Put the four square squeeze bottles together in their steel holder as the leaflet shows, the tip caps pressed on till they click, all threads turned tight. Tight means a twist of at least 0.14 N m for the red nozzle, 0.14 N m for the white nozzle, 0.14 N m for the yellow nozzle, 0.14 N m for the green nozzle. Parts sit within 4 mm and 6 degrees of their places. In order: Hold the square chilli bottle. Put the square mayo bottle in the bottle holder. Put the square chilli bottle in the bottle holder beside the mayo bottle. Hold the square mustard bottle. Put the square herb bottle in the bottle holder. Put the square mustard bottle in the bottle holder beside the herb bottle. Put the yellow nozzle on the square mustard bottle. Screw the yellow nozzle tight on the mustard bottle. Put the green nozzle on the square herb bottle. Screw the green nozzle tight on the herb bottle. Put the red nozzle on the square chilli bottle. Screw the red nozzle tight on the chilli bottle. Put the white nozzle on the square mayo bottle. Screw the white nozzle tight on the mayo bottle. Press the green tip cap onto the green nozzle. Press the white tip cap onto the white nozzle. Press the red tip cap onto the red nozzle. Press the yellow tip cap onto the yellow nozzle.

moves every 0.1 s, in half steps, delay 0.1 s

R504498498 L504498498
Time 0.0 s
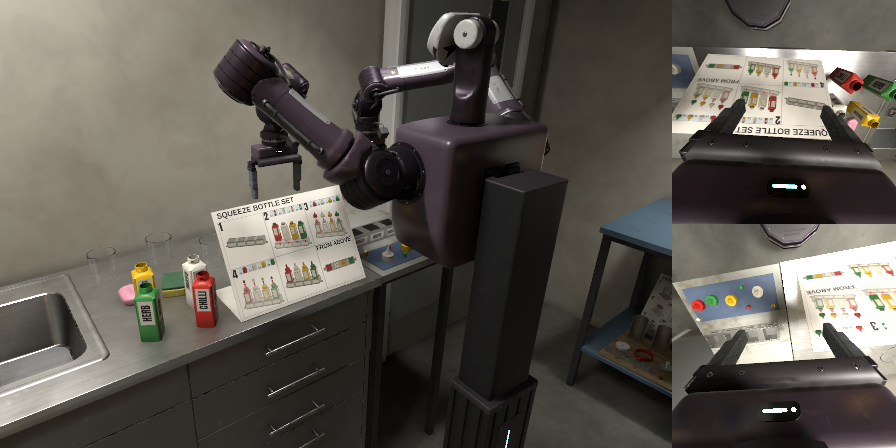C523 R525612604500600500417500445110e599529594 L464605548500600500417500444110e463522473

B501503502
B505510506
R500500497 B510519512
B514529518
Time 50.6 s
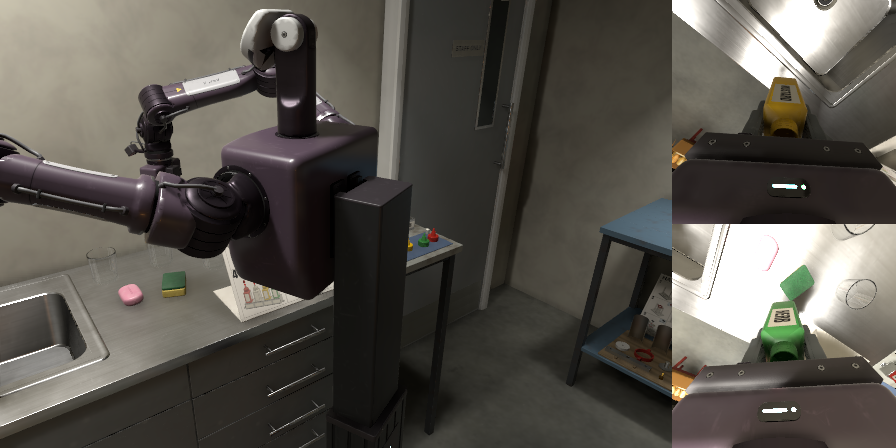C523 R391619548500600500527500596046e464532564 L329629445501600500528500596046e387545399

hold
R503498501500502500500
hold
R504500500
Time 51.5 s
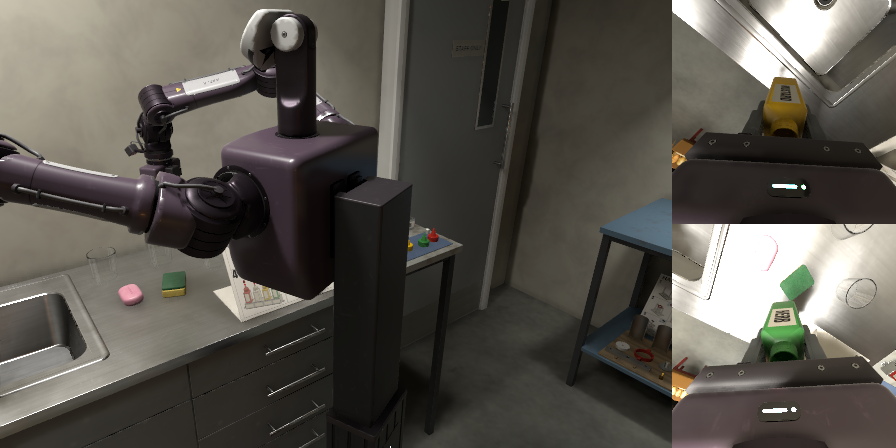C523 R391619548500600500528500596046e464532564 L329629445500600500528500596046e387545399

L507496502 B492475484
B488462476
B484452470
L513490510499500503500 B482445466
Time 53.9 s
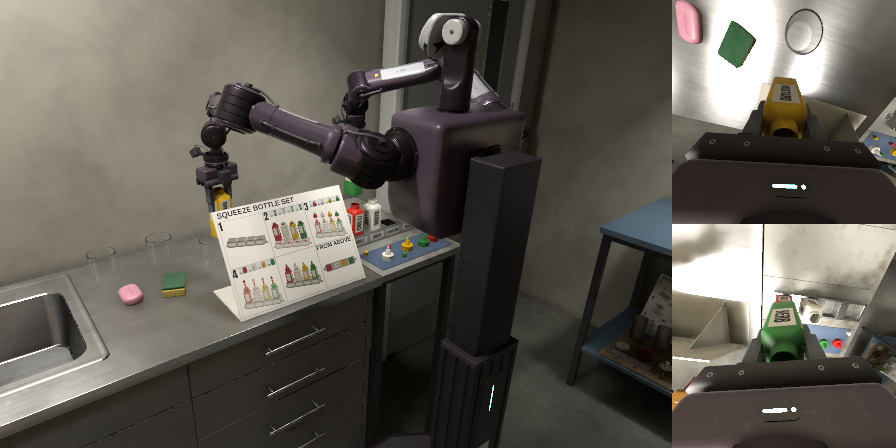C523 R520619646500600500565500576046e591532629 L421628578500600500566500575046e452545511

B502488493
B504475486
B505462478
B506452472
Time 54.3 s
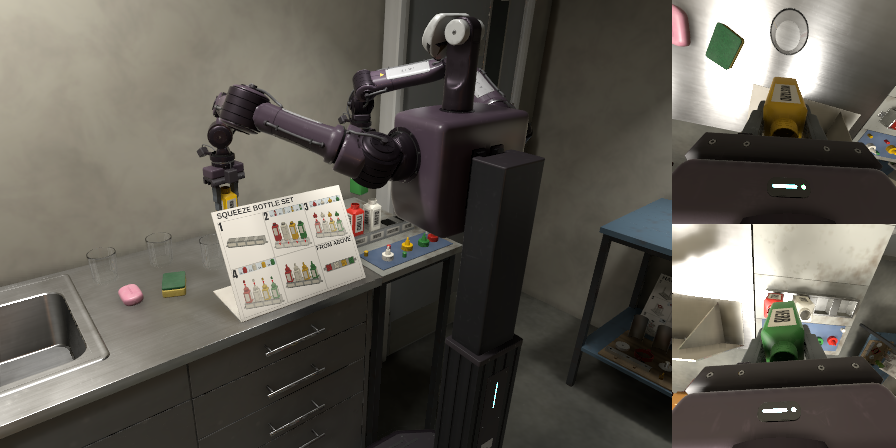C523 R524618649501600501567499574046e599532633 L424630584501600501568499574046e457545519

B507444468
B507441466
B506442466
B506447469
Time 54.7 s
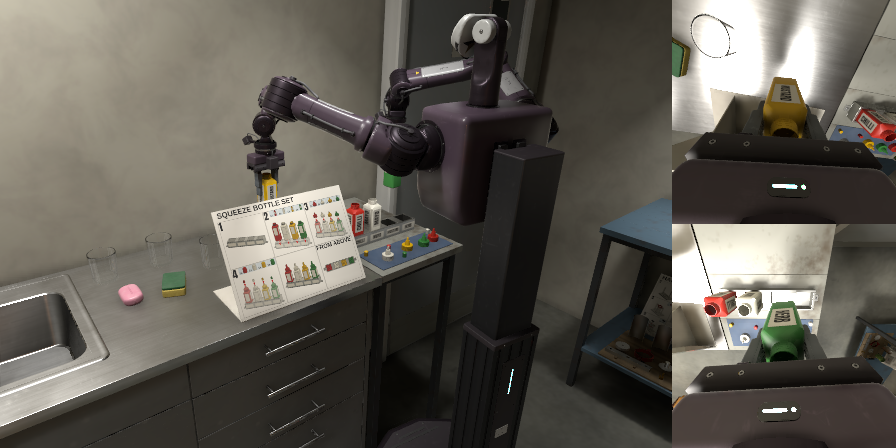C523 R559619673500600499574501567046e629532647 L453628617499600499575501567046e475544546

B505454474
B504465479
B503476485
B502489493
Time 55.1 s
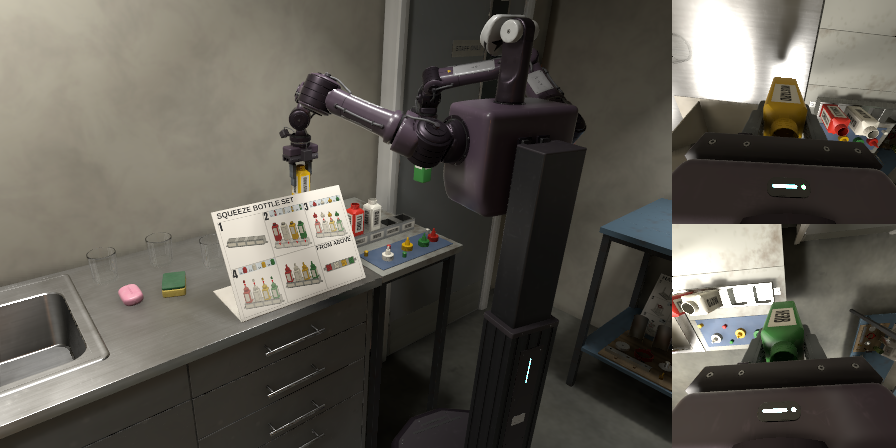C523 R586619686500600500579500561046e653532655 L476628639500600500580500560046e493545567

hold
hold
hold
hold
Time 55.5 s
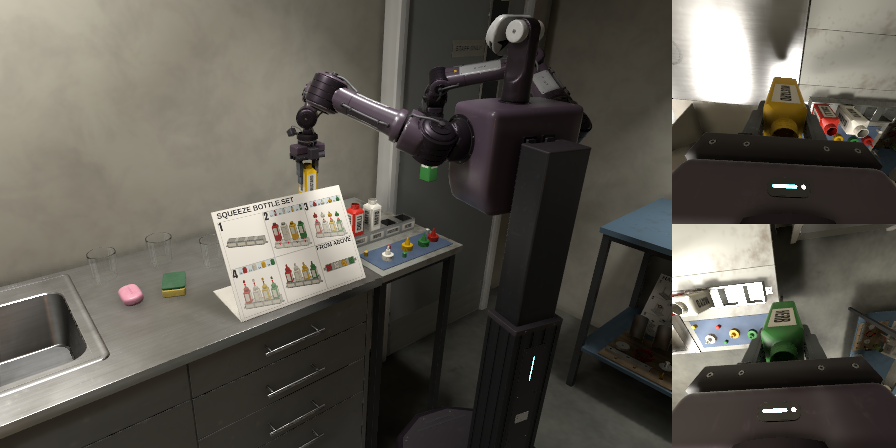C523 R589619688500600500580500560046e657532656 L478629642500600500580500559046e496545571

hold
hold
hold
hold
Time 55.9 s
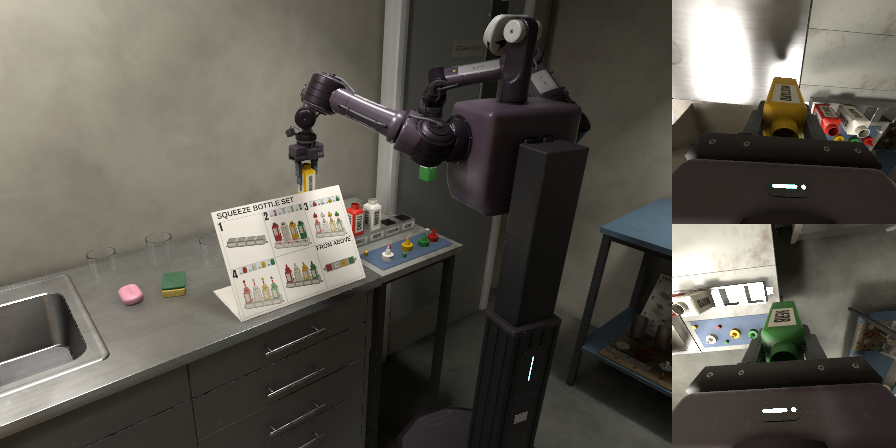C523 R590619688500600500580500560046e657532656 L478628643500600500580500559046e496545571

hold
R488510490 L502498497
R475524487
R453546480500498500500
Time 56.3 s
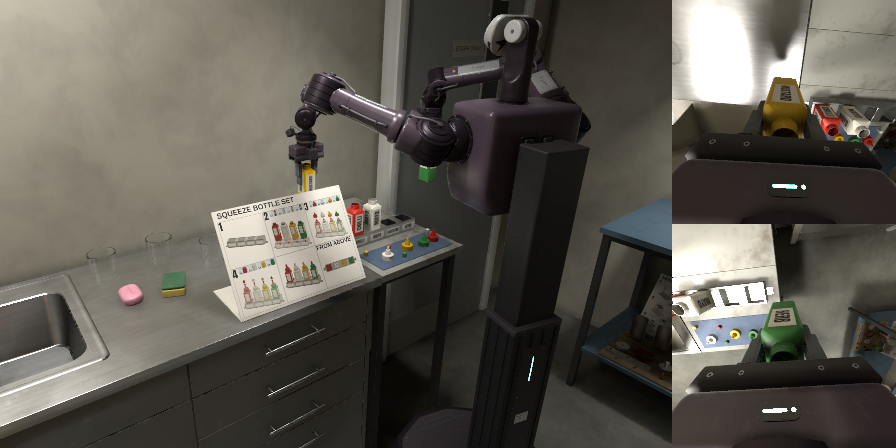C523 R588620687500600500580500560046e656533656 L478629642500600500580500559046e496545571

R434562473
R432568469502498501500
R440566471502498501500
R457558478
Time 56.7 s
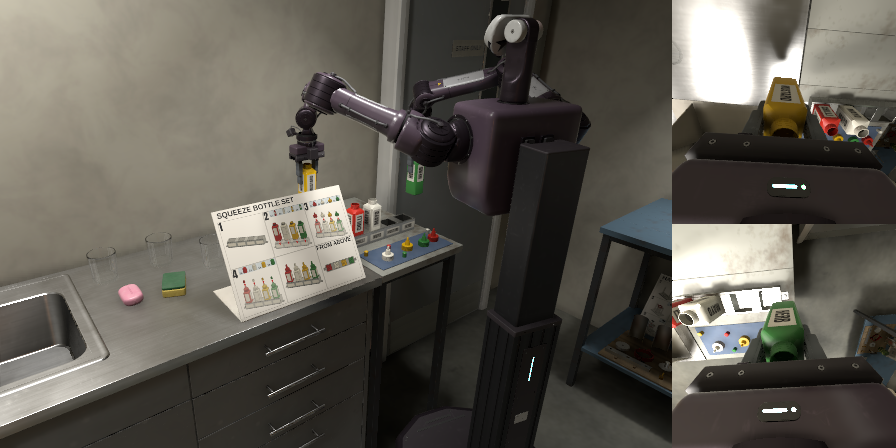C523 R575632682501600500579500561046e643540657 L478629643500600500580500559046e496545571

R476552485
R490542494
R499534497
R502524497
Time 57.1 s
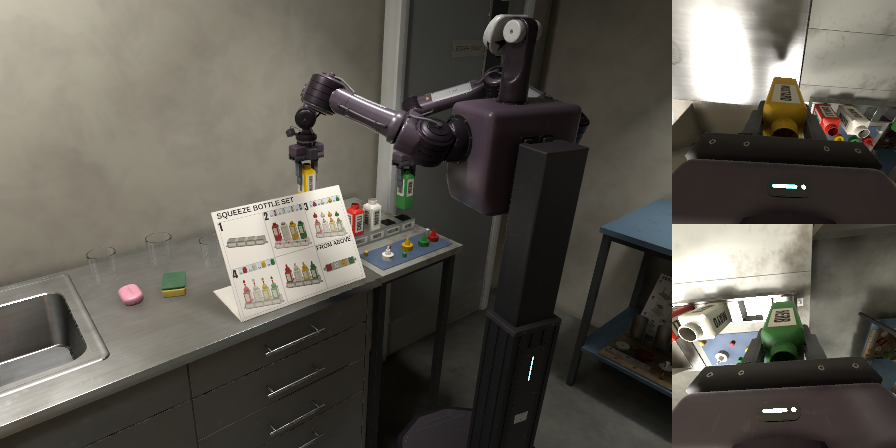C523 R568644679500600500579500561046e636548657 L478629642500600500580500559046e496545571

R502516497
R502508497
R504504498 L502498497
hold
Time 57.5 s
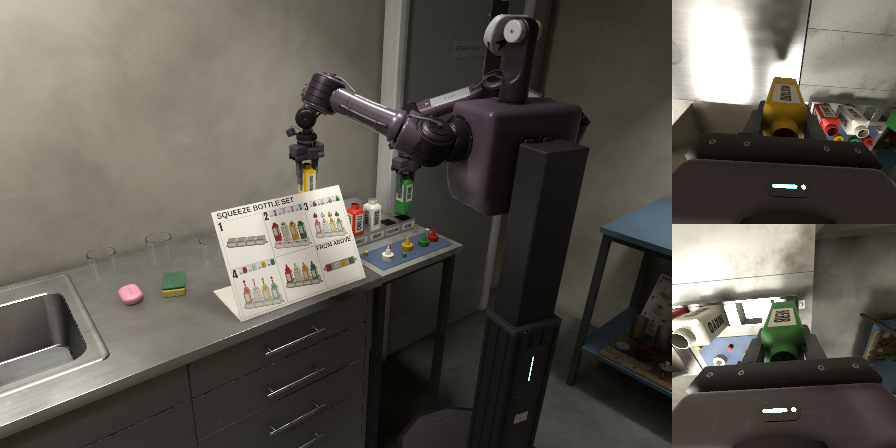C523 R567649679500600500579500561046e635550657 L478629643500600500580500559046e496545571

hold
hold
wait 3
R506496499
hold
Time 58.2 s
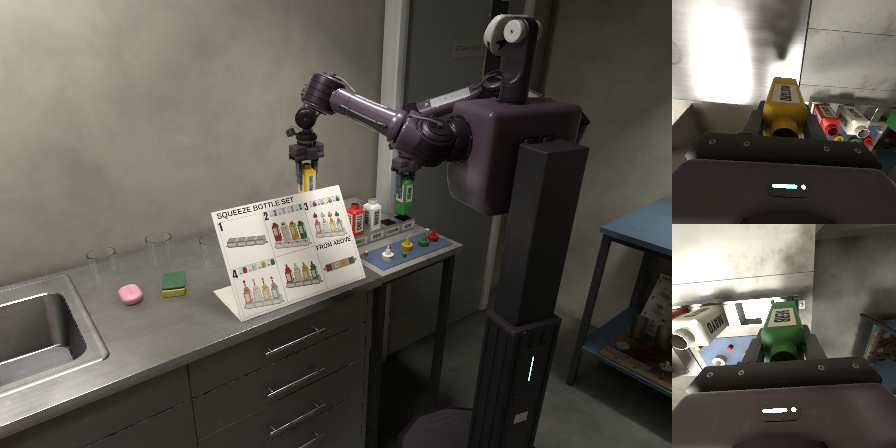C523 R567649679500600500579500561046e635551657 L478629643500600500580500559046e496545571

hold
hold
hold
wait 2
R502514497
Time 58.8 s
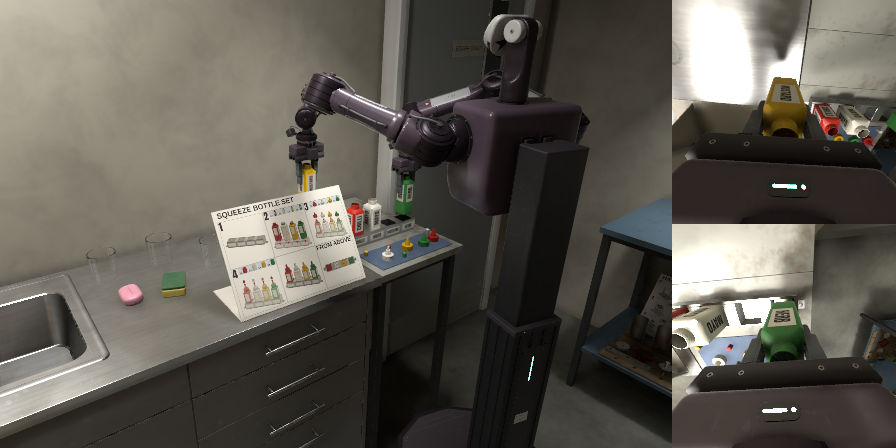C523 R568649679500600500579500561046e635550658 L478629643500600500580500559046e496545571

R502530494
R503536495
R504536498
R504536498
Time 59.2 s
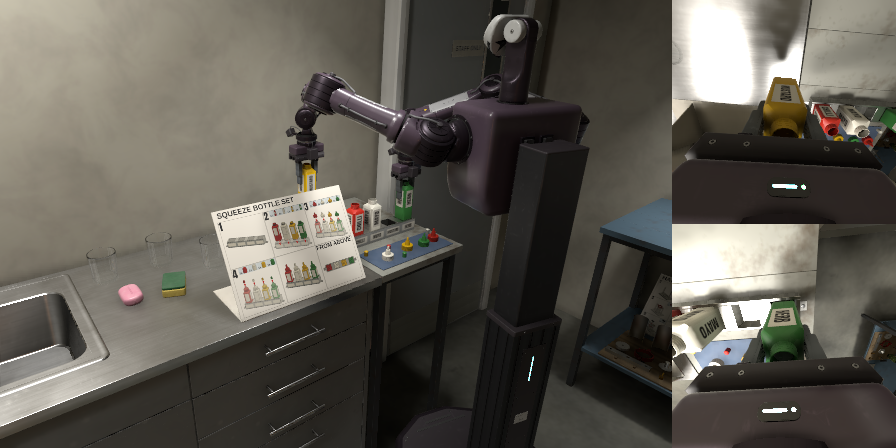C523 R567655678500600500579500561046e634554658 L478629643500600500580500559046e496545571

R504536498
R504530498
R504524498
R504514498
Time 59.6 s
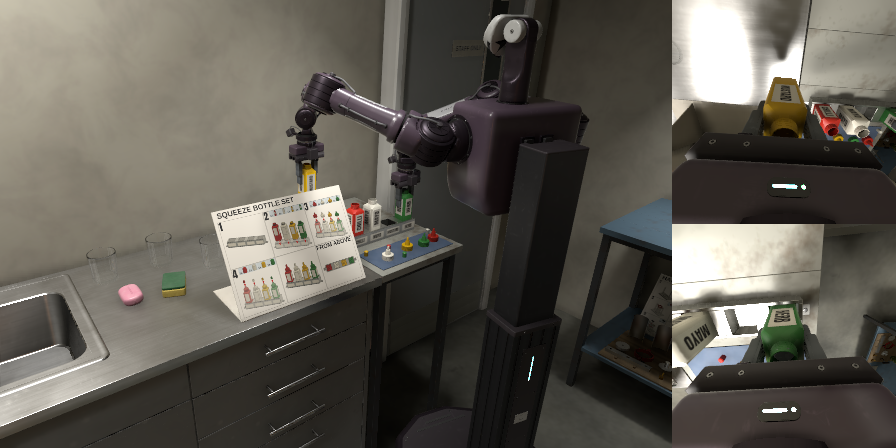C523 R567663678500600500579500561046e633559658 L478629643500600500580500559046e496545571

R504504498
hold
hold
R504500498500500500518
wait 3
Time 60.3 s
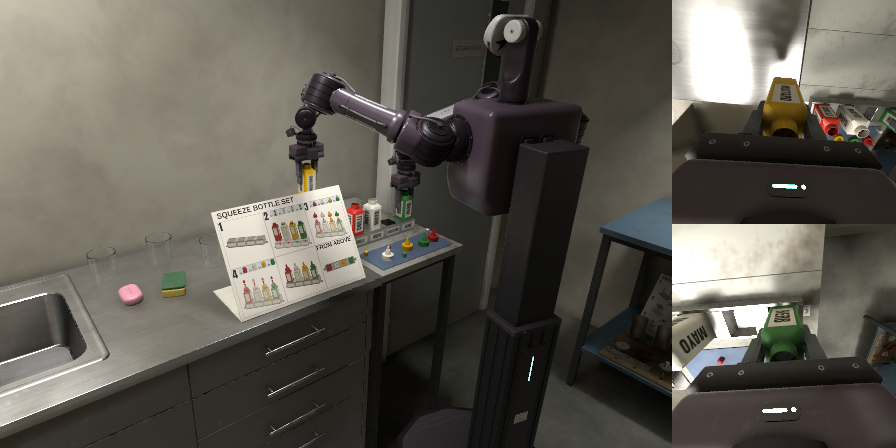C523 R567664678500600500579500561046e632560658 L478629643500600500580500559046e496545571

hold
R503498499
hold
hold
R504478498 L521490504
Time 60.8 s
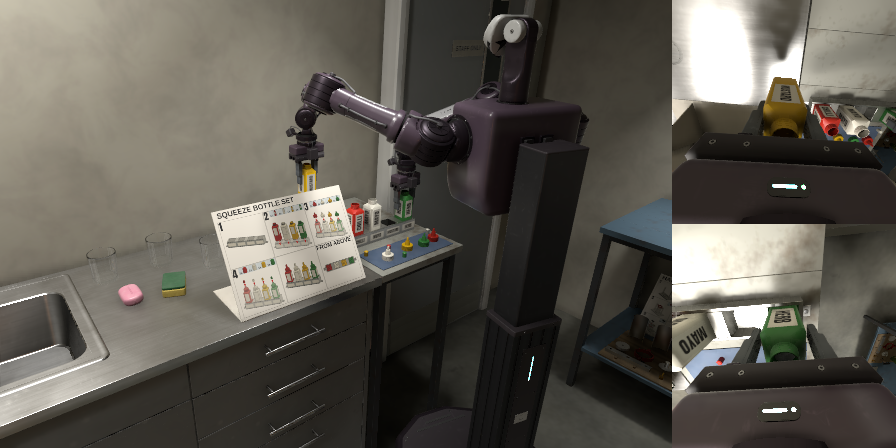C523 R567664678500600500579500561064e632560658 L478629643500600500580500559046e496545571

R506452499 L545482512
R518422497e518448497 L576470522
R538402493 L602464529e525472532
R575416490 L618466534e533466542
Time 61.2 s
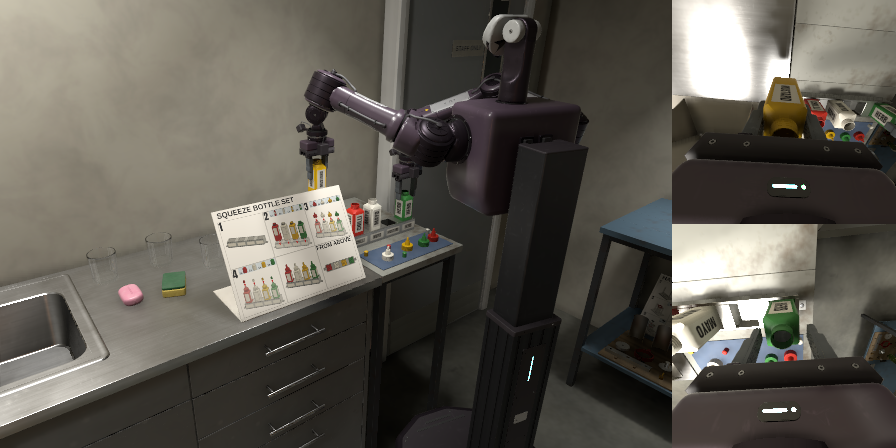C523 R571649678500600501579500561064e639549659 L493623648500600500580500559046e498541574

R607446487 L624474536e534474547
R622470487 L625484539500498500500e540474553
R626486485 L623494538e546478558
R627492483 L620498538e547488560
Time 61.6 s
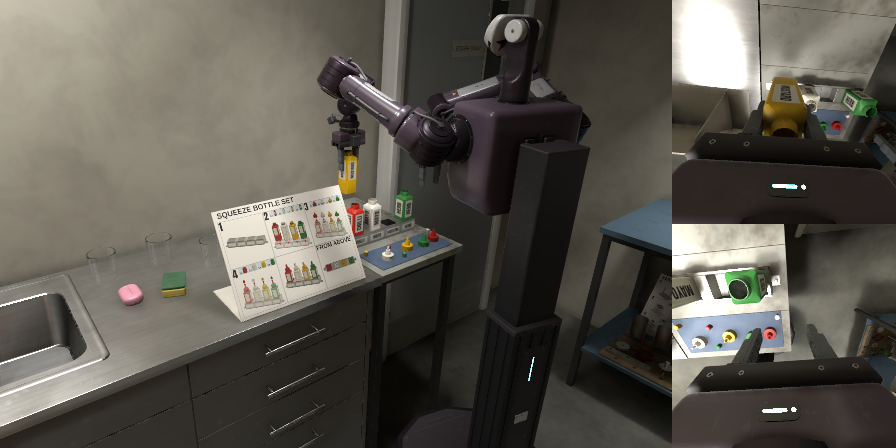C523 R592641676500600501579500561064e657542661 L516620655499600500580501560046e504536581

R627490483 L620502535e548498563
R627488483 L618512534e552506568
R625490482498500499500 L612528533e552516568
R614492485 L582558524e538532560
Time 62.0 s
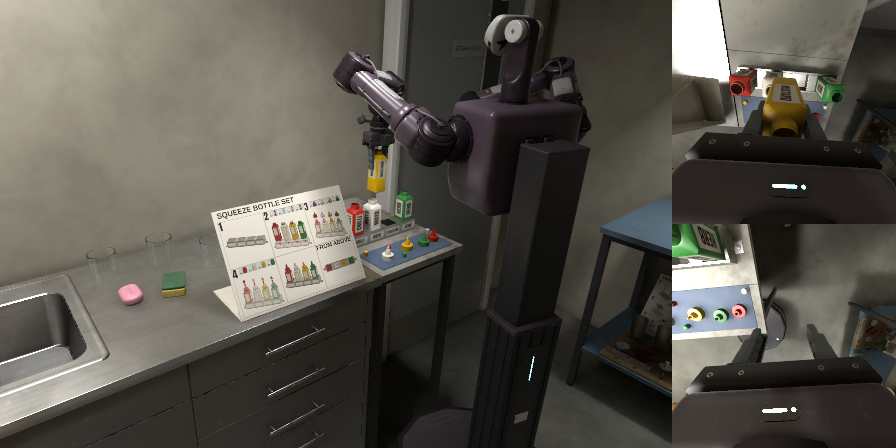C523 R620639673500600500579500561064e684539659 L542622664499600500580501560046e515534594

R596494487 L548582514
R565494491 L518586505
R535494494 L501574498501498498500
R513496494 L493556496
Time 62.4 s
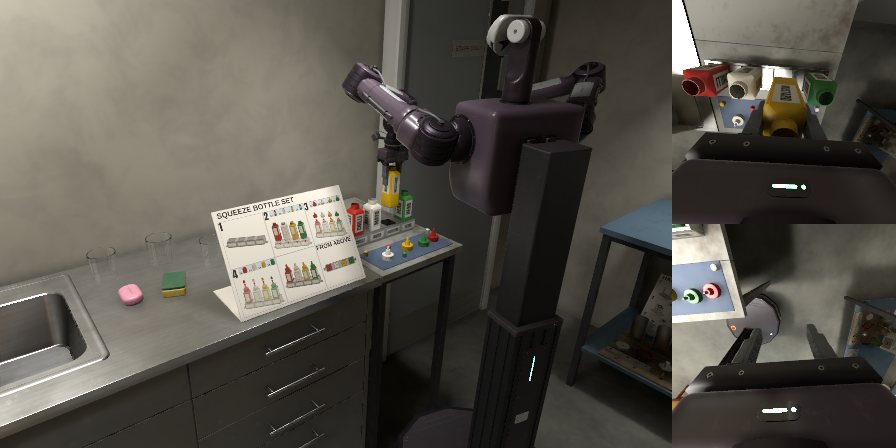C523 R639637671499600500579500561064e706542651 L553641667500600499580500561046e519544605

L493542496
L500528496
L502518497
L502510497
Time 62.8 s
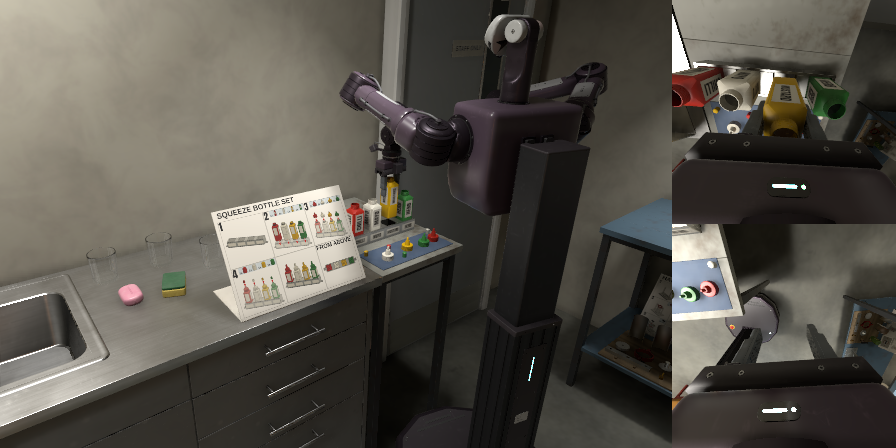C523 R639637671500600500579500561064e706543650 L552648667500600500579500561046e519548606

L499504497
hold
hold
hold
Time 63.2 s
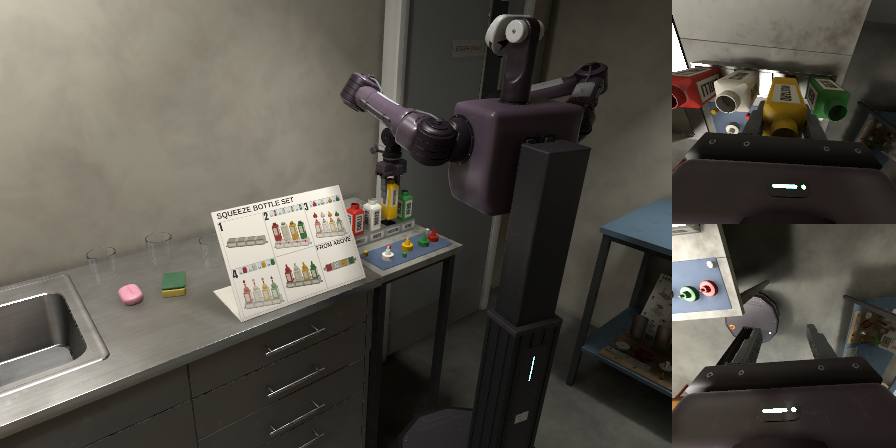C523 R639637671500600500579500561064e706543650 L552649667500600500579500561046e519549606

hold
hold
R498498496 L498500496
R496498495
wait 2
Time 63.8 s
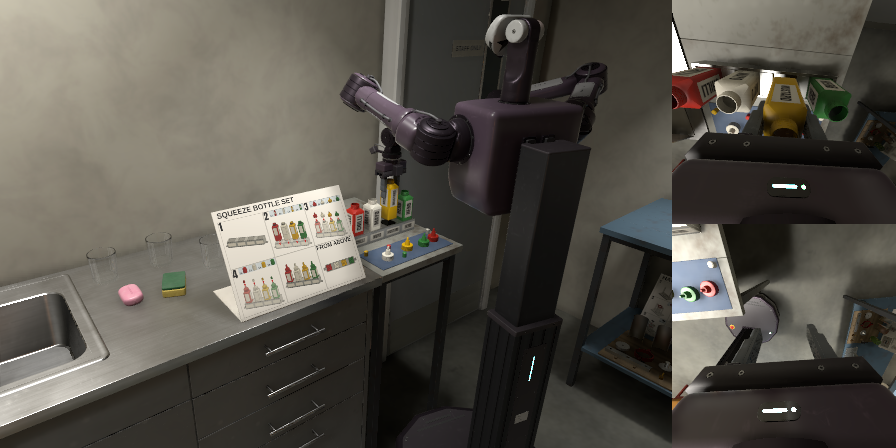C523 R639637671500600500579500561064e706543650 L552649667500600500579500561046e519549606

L499498497
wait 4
L499514497
L498528499
L498536499
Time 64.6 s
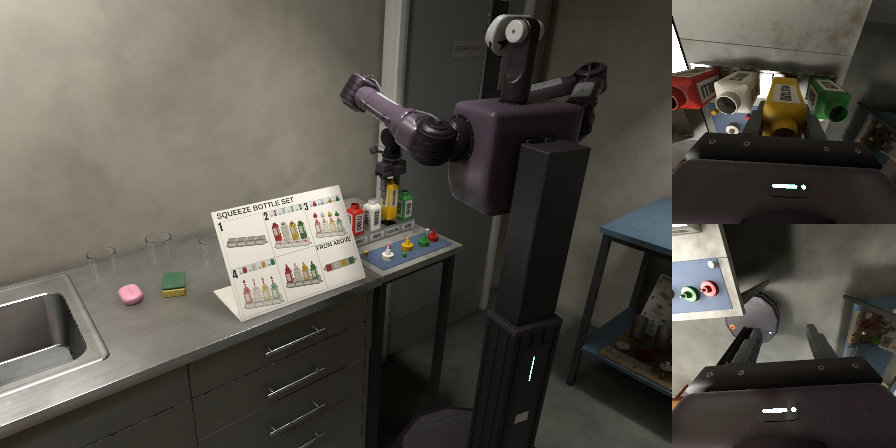C523 R639637670500600500579500561064e706543650 L552650667500600500579500561046e519550607

L498536496
L499536494
L499536497
L499530497
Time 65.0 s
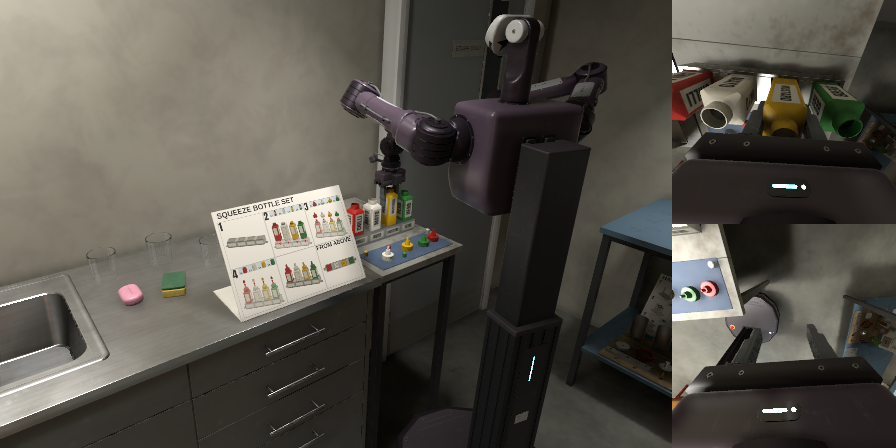C523 R639637670500600500579500561064e706543650 L552658667500600500579500561046e519554609

L499524497
L499514497
hold
hold
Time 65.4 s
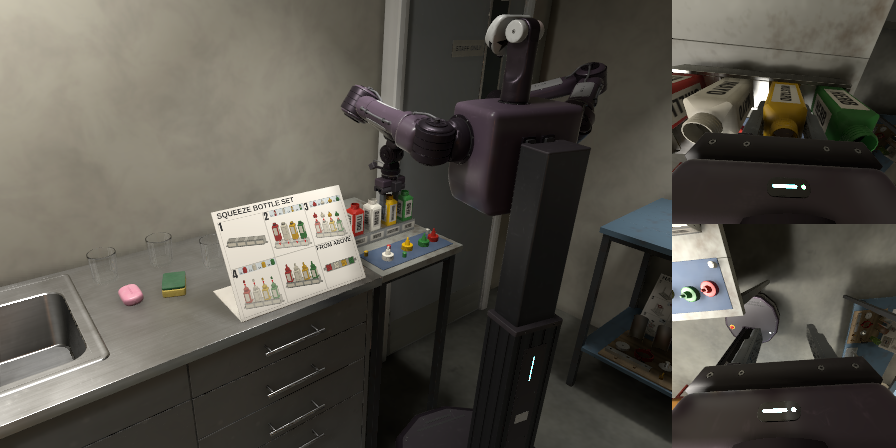C523 R639637670500600500579500561064e706543650 L552664667500600500579500561046e520558610

hold
L499500497500500500518
hold
hold
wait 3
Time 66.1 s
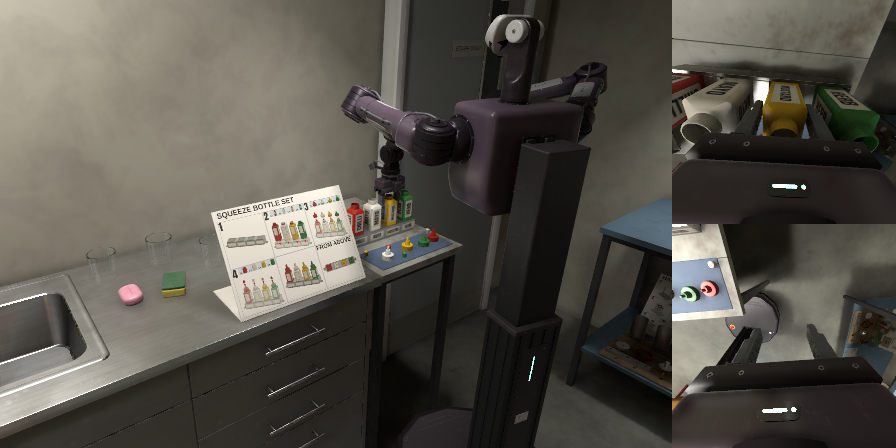C523 R639637670500600500579500561064e706543650 L552664667500600500579500561064e520558610

hold
hold
L498478496
L499452494500498500500
L504420490500492500500
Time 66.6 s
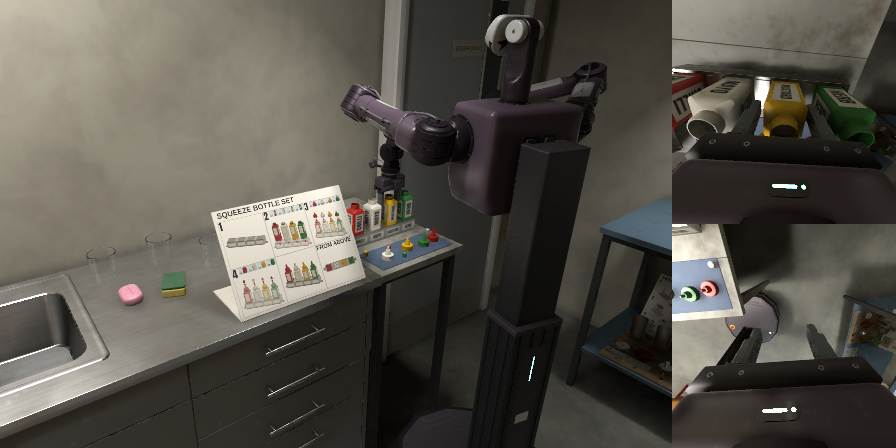C523 R639637671500600500579500561064e706543650 L551661667500600500579500561064e520557609

L508400479500484500500
L522420443500472500500
L536456407500460500500
L542496392500454500500e467502470
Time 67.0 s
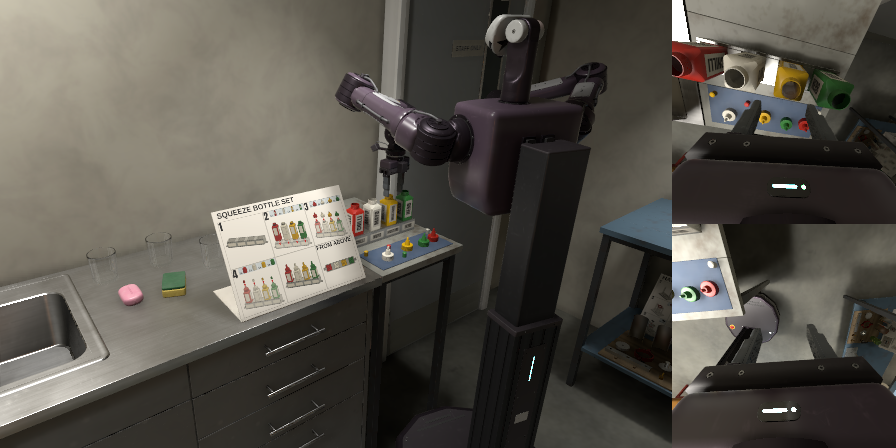C523 R639637670500600500579500561064e706543650 L555644659500600500568500573064e515548603

L541528394500454500500e476516482
R498500499 L536558414498462499500
L526578436498472499500
L518578457500480500500
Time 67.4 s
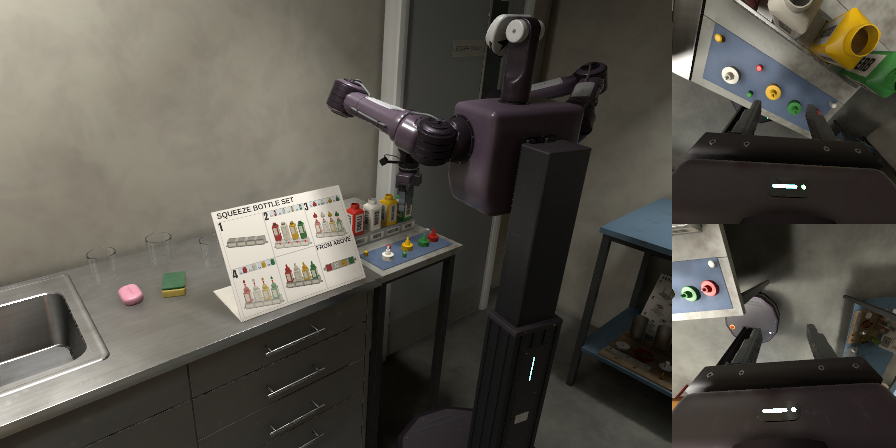C523 R639637670500600500579500561064e706542651 L564652638500600500542500591064e509552598

L512566470500488500500
L508550477500492500500
L505538484500494500500
L501528491
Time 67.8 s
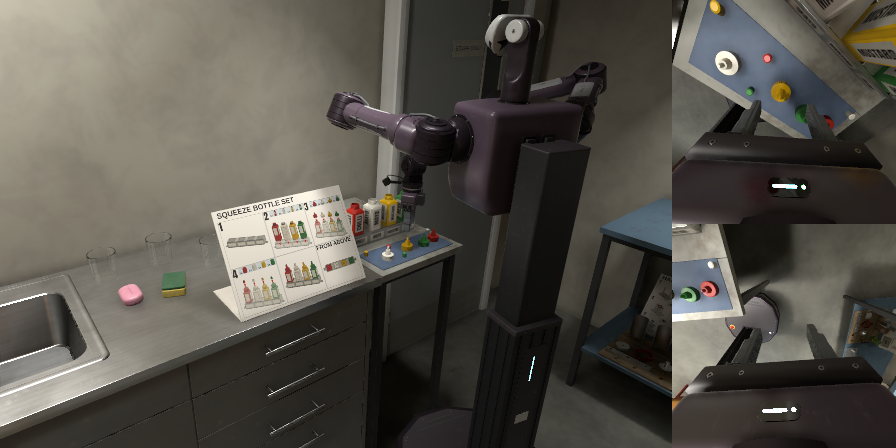C523 R639638671500600500579500561064e706542651 L566666633500600500534500594064e509561601

L500518496
L499510497
L499506497
hold
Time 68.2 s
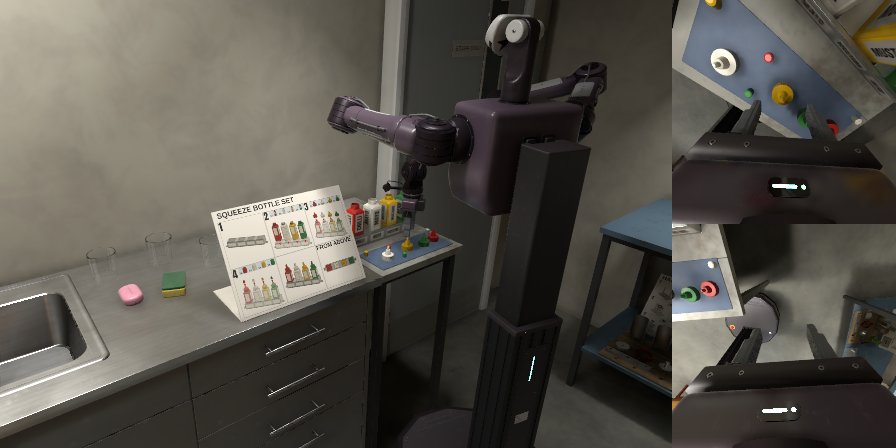C523 R639637671500600500579500561064e706542651 L566670632500600500533500594064e510564602

hold
hold
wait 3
L498516496500500500492e506502506
L496534495e506516506
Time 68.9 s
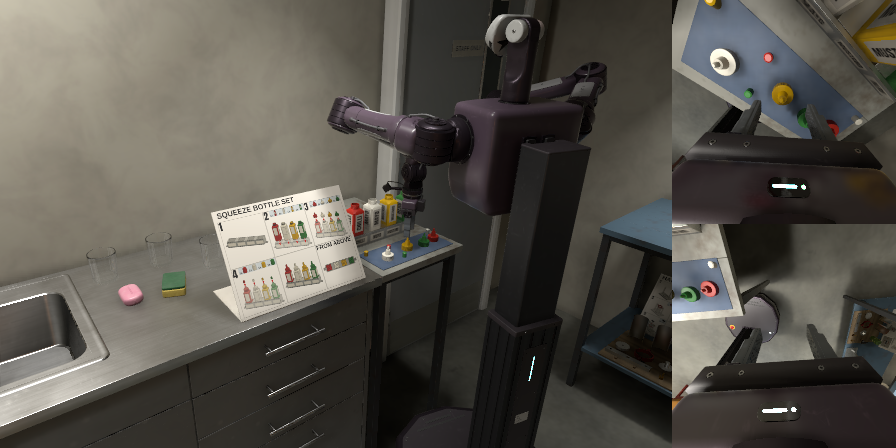C523 R639637670500600500579500561064e706542651 L566670632500600500533500594064e510564602

Re496498502 L496548495e503530507
L496554495e506534509
L498546496
L500534496
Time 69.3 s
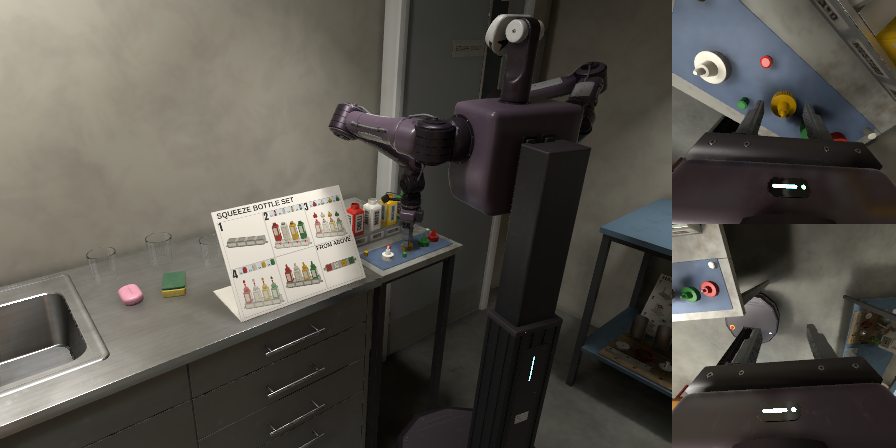C523 R639637671500600500579500561064e706542651 L566681632499600499533501594056e511569604

L501516498
L499504497
hold
hold
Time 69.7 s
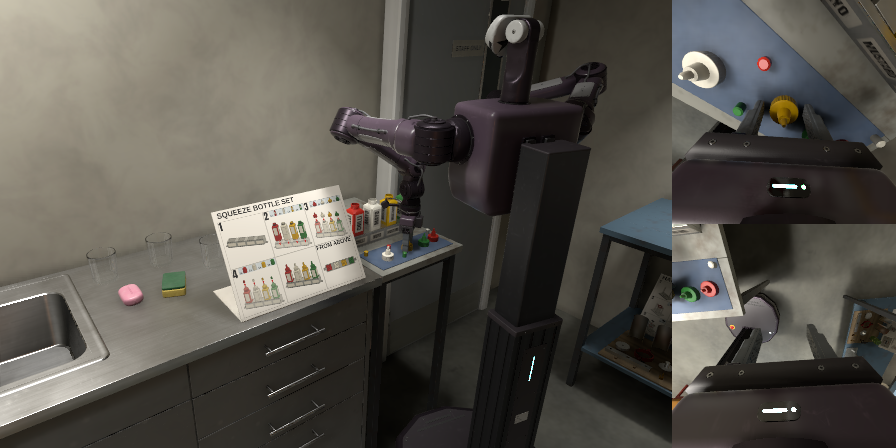C523 R639637670500600500579500561064e706542651 L566684632500600500533500594056e512572604

L499498497501500498472
hold
L498498499500500500500
hold
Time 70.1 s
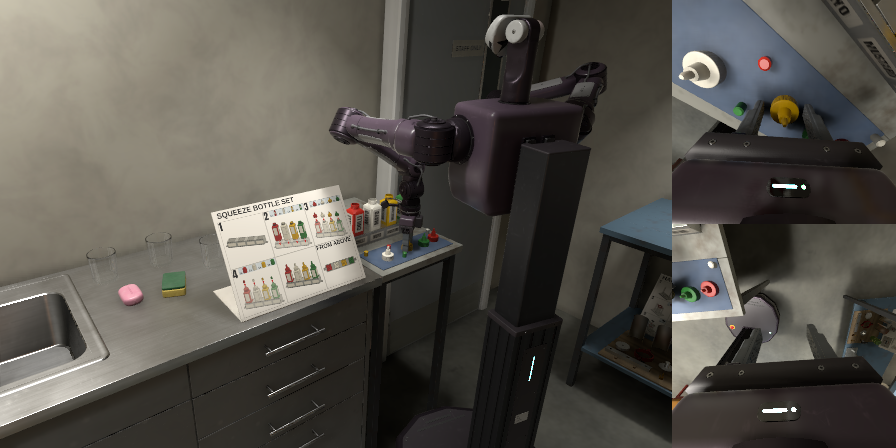C523 R639637670500600500579500561064e706542651 L566684632500600500533500594056e511572604

hold
hold
hold
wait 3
L497480505500494500500
